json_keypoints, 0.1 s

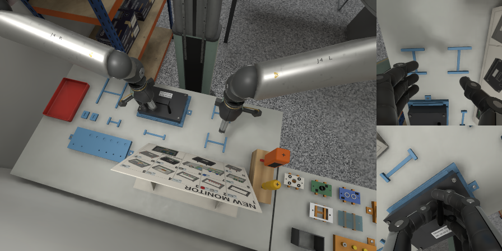R 325 -99 85, 0 1 -100, -51 -86 0, 6, tips 0 -11 144, 23 -2 143, 0 13 147, -23 0 143. L 330 225 130, -1 0 -100, 99 -11 -1, 69, tips 0 44 145, 23 -43 147, 0 -43 147, -23 -43 147. Base. Camera 621 170 789, -33 -11 -94, -26 96 -2
{"right": {"points": [324.9, -99.4, 204.5, 331.3, -87.3, 84.6, 317.9, -110.0, 84.5], "thumb": [0.0, -11.2, 143.9], "index": [23.0, -2.4, 143.1], "middle": [0.0, 12.8, 147.2], "ring": [-23.0, -0.1, 143.3]}, "left": {"points": [330.9, 224.9, 249.6, 374.1, 220.6, 129.2, 285.8, 230.1, 130.0], "thumb": [0.0, 44.0, 145.1], "index": [23.0, -42.5, 146.9], "middle": [0.0, -42.5, 146.9], "ring": [-23.0, -42.5, 146.9]}, "base": [0.0, 0.0, 0.000]}

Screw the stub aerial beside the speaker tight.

{"right": {"points": [324.8, -99.0, 204.9, 333.0, -92.7, 84.9, 316.5, -103.9, 84.9], "thumb": [0.0, 0.2, 138.8], "index": [23.0, -2.6, 143.1], "middle": [0.0, -1.2, 142.2], "ring": [-23.0, 0.5, 143.2]}, "left": {"points": [330.8, 225.2, 249.5, 374.2, 220.9, 129.1, 285.6, 230.5, 129.9], "thumb": [0.0, 44.5, 145.1]}}
